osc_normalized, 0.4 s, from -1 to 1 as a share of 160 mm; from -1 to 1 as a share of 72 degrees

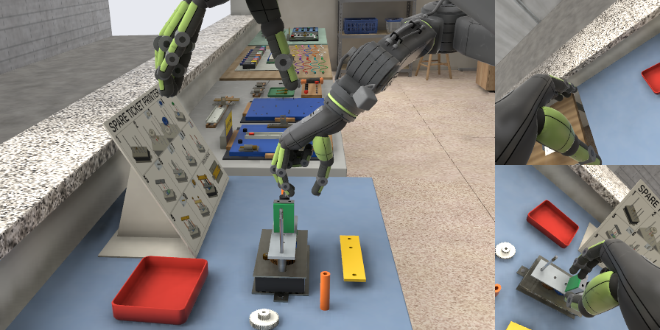R 466 -252 167, 1 1 -100, 100 -6 1, 27, tips 15 26 124, 24 68 125, 6 68 125, -10 40 66, -21 39 59. L 551 66 410, 0 0 -100, -100 0 0, 96, tips 15 12 123, 21 -106 124, 4 -106 125, -13 -107 122, -28 -104 102. Base. Camera 503 619 513, 6 -94 -33, -100 -5 -3

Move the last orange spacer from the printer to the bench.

[0.149, -0.478, 0.072, -0.007, 0.005, 0.000, 0.43, 0.000, 0.000, 0.000, 0.000, 0.000, 0.000, 0.000, 0.000, 0.000, 0.000, 0.000, 0.000, 0.000, 0.000, 0.000, 0.000, 0.002, 0.000, 0.000, 0.000, 0.000, -1.00, 0.000, 0.000, 0.000, 0.000, 0.000, 0.000, 0.000, 0.000, 0.000, 0.000, 0.000, 0.000, 0.000, 0.000, 0.000, 0.000, 0.000, 0.000]
